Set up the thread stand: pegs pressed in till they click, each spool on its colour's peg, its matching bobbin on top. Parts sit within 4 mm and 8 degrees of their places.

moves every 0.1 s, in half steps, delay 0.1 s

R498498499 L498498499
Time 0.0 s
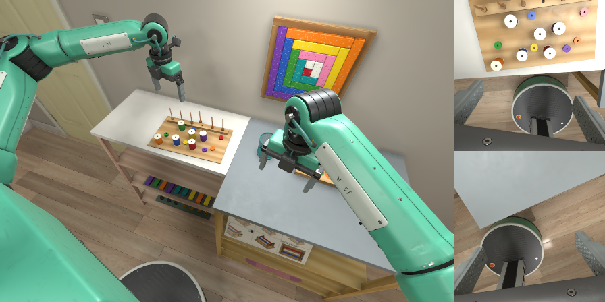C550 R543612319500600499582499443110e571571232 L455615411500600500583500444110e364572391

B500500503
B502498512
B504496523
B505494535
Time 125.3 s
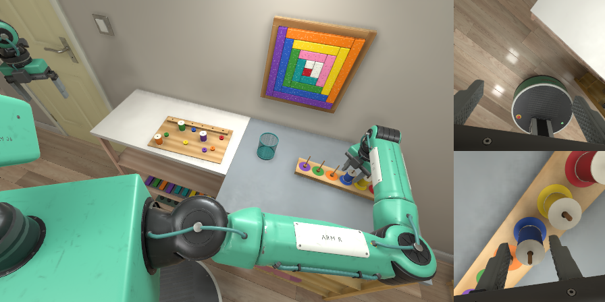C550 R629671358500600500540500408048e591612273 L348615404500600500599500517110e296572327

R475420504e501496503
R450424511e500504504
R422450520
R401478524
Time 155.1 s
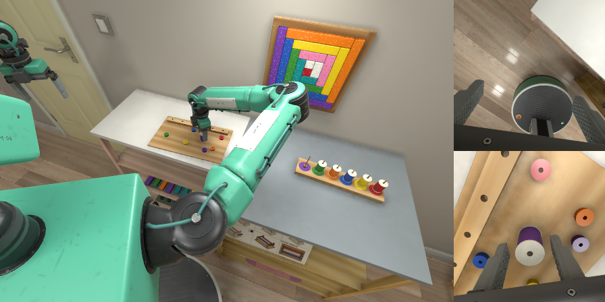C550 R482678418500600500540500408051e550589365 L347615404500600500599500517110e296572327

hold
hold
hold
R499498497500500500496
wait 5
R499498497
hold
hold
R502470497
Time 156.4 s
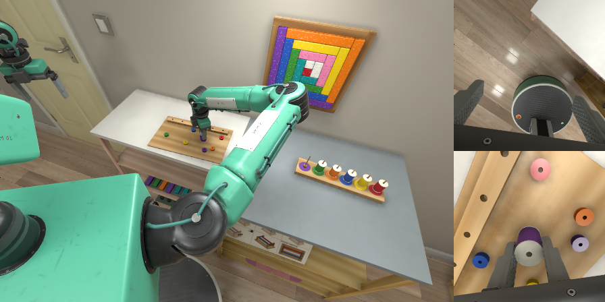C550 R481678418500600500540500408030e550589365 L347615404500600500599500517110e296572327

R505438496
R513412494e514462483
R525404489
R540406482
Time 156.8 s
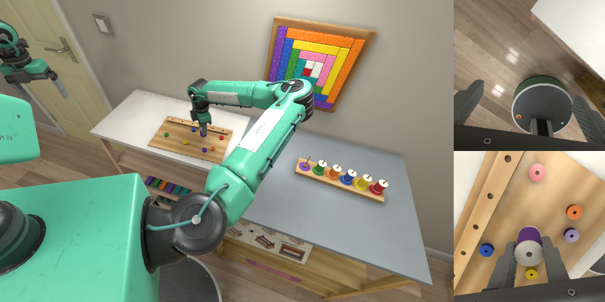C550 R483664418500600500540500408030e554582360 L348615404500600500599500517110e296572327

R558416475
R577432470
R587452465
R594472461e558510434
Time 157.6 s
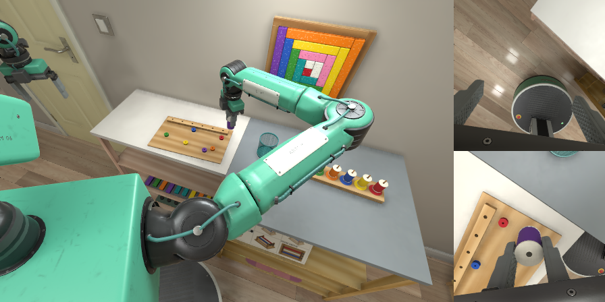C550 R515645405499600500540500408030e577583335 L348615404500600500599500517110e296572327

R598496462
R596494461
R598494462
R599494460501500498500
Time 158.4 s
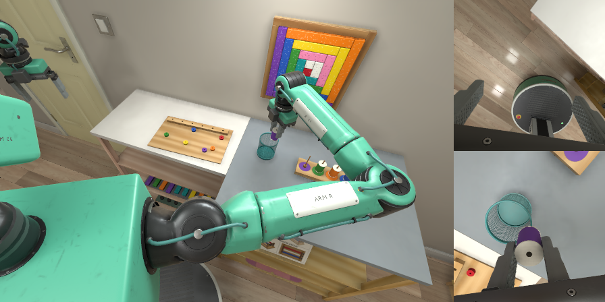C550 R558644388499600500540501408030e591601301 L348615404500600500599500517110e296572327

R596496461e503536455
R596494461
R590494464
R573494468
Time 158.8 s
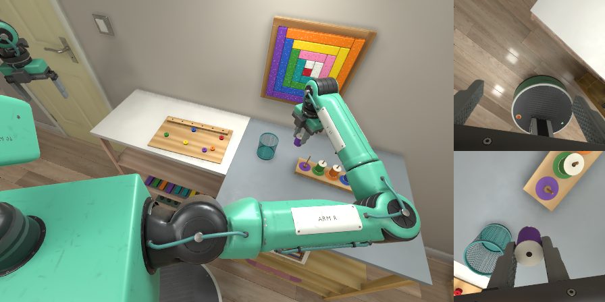C550 R579643380499600500540500408030e591609290 L348615404500600500599500517110e296572327

R552494477
R526496487
R507498495
hold
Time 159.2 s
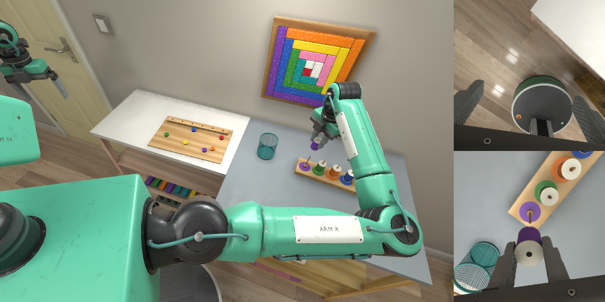C550 R591643375500600500540500408030e591612285 L348615404500600500599500517110e296572327

hold
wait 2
R497496498
hold
hold
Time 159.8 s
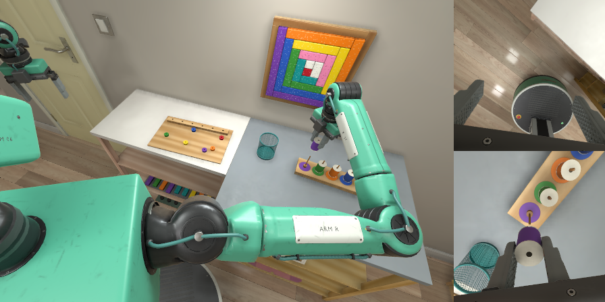C550 R591643375500600500540500408030e591612285 L348615404500600500599500517110e296572327

hold
R499520497e499506497
R499542497e499512495
R499550497
R499544497
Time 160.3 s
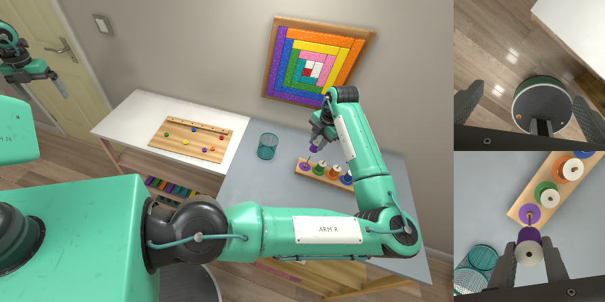C550 R591648375500600500540500408030e591613284 L348615404500600500599500517110e296572327

R498532496
R498524496
R498524499
R499534497
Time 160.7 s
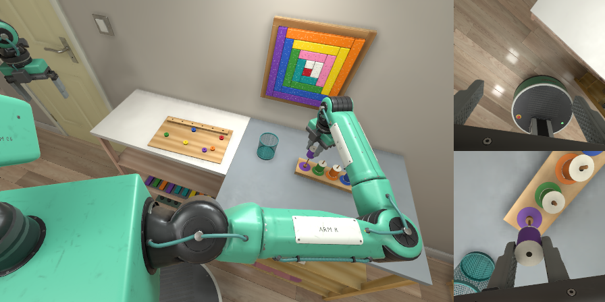C550 R591656375500600500540500408030e591613283 L348615404500600500599500517110e296572327

R499550497
R499560497e499506502
R498548499
R498528499
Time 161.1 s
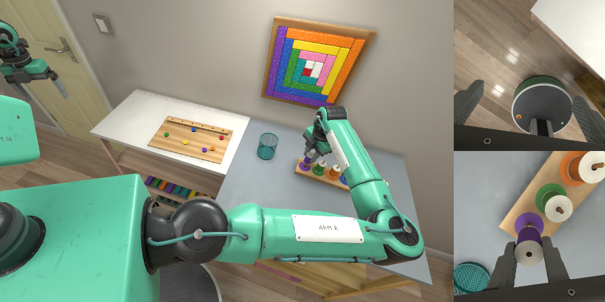C550 R591666375500600499540499408030e591614282 L348615404500600500599500517110e296572327

R499514497
R498506496500500500518
hold
hold
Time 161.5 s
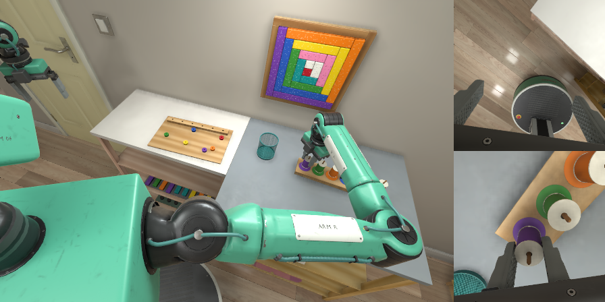C550 R591671375500600500540500408043e591614282 L348615404500600500599500517110e296572327

hold
hold
hold
R498466499
R496436500
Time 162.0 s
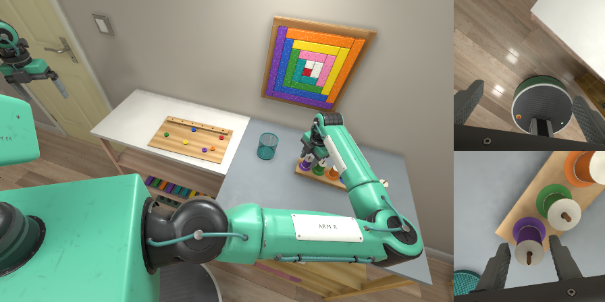C550 R591671375500600499540500408048e591614282 L348615404500600500599500517110e296572327

R479422509500498500500
R458426517500496500500e502486529
R429448531500492500500e501482547
R409476542500488500497
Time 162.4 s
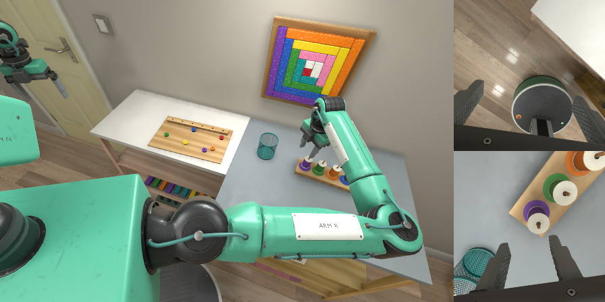C550 R585656378500600500542500409048e591612285 L348615404500600500599500517110e296572327

R401492547500484500500
R400498546500484500497
R401498545500482500500
R401498545502480501500
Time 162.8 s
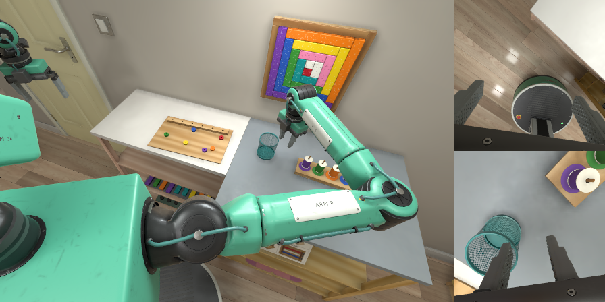C550 R565654389501600499552499414042e591604298 L348615404500600500599500517110e296572327

R401498545502480501500
R401498545501480503500
R400496546501480503500e465448589
R400496546500480500497e460448590
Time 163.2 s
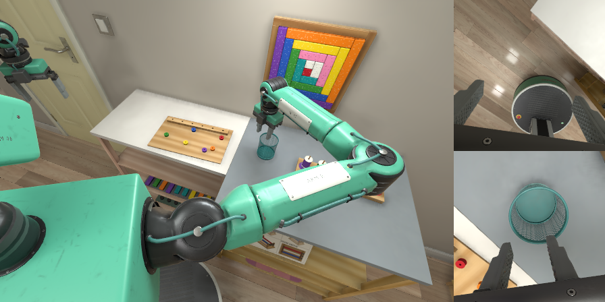C550 R544654399500600500564500423042e587595314 L348615404500600500599500517110e296572327

R402494546501480498500e452454592
R401500545502480501500
R402498546502482501500
R402502546502484501500
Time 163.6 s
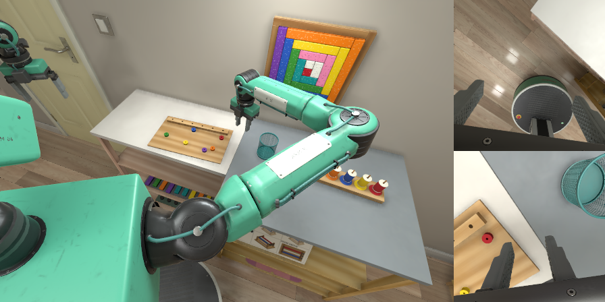C550 R523654410500600500575500433039e578585333 L348615404500600500599500517110e296573327

R412524542500488500500
R423550534499490502500e440498572
R448576523e451510557
R472588512502498501500
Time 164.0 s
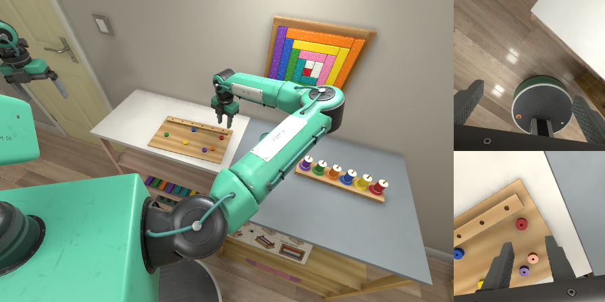C550 R505662419500600499580499440039e565582350 L347615404500600500599500517110e296572327

R489580503
R497558498
R499530497
hold
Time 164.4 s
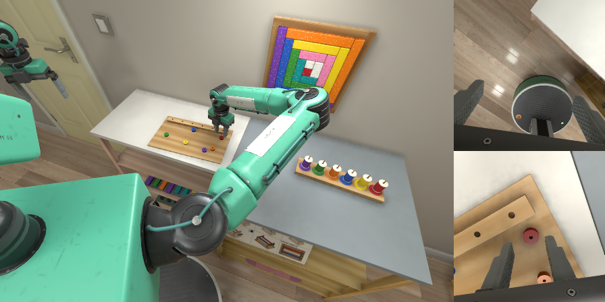C550 R503677420500600500580500441039e561587356 L348615404500600500599500517110e296572327

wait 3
R501498498
hold
R501498498
hold
hold
R502510497
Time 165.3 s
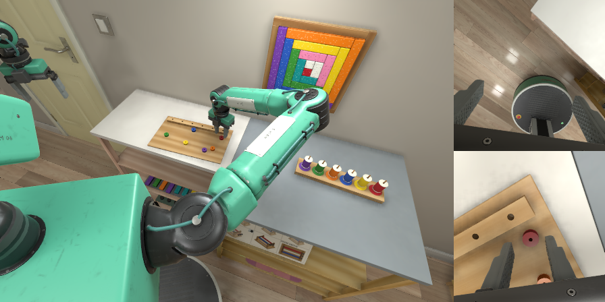C550 R503678420500600500580500441039e561588356 L348615404500600500599500517110e296572327

R503524495
R503524495
R501518498
R498510499
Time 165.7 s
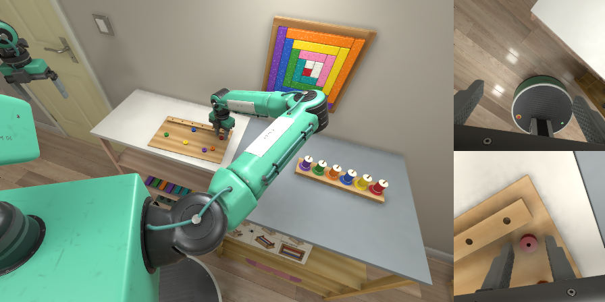C550 R503682420500600500580500441039e560589356 L348615404500600500599500517110e296572327

hold
R499498497
R499498497500500500479
hold
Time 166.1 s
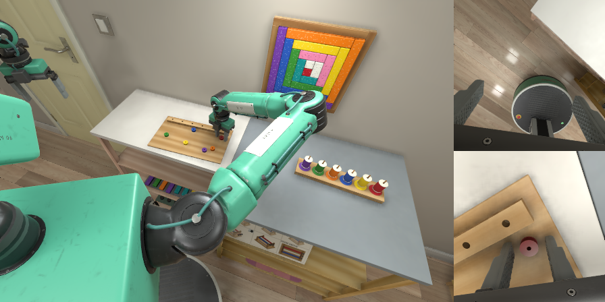C550 R503683420500600500580500441039e560590357 L348615404500600500599500517110e296572327

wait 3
R499498497500500500496
hold
hold
R502468497
R505438496
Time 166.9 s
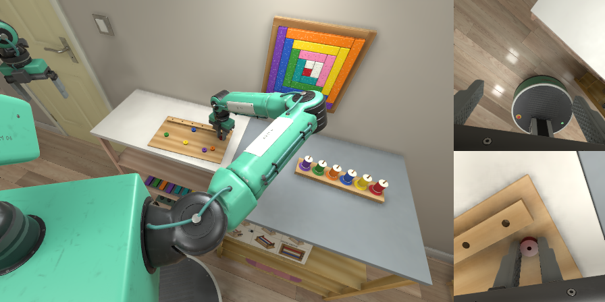C550 R503683420500600500580500441021e560590357 L348615404500600500599500517110e296572327

R517412491e517468478
R528406484e526466467
R546408476500502500500e538478453
R565424468500504500500e547490442
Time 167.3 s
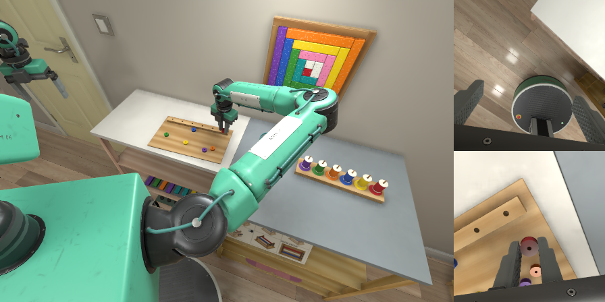C550 R507667418500600500580500440021e565584351 L348615404500600500599500517110e296572327

R582444462500506500500e552502433
R590462455498508499500e550510429
R594480452498508499500
R597490452499508497500
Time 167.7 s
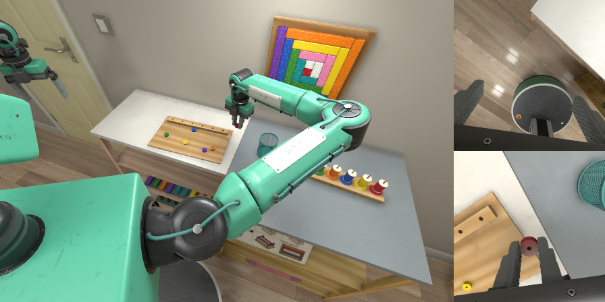C550 R523655410499600500578501437021e576584335 L348615404500600500599500517110e296572327

R597494452501510498500
R597498452500510500500
R597498452500512500500
R597498452499512497500
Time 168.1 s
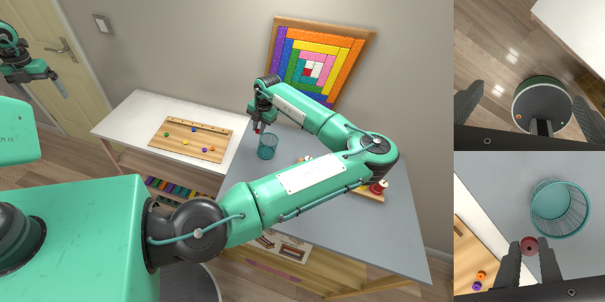C550 R544654400499600500573501432021e586593317 L348615404500600500599500517110e296573327

R596498453499512497500
R596498453500512500500
R598496454500512500500
R597496452499512497500
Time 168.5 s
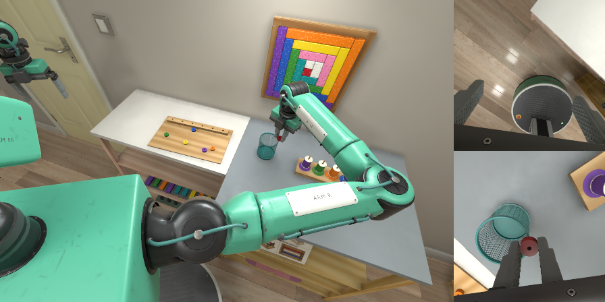C550 R565654390499600500567501426021e591603301 L348615404500600500599500517110e296573327

R597498452499512497500e502538448
R596498453501512498500
R596496453500512500500
R597498452498512499500
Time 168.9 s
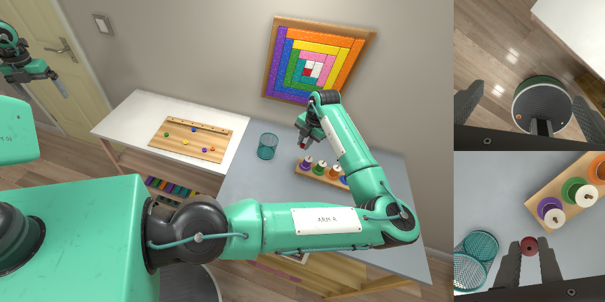C550 R586654380500600500560501420021e591611288 L348615404500600500599500517110e296572327

R597496452499512497500e497520468
R596496453501510498500e497518473
R596496453501510498500e497514477
R597498452499512497500e497510485
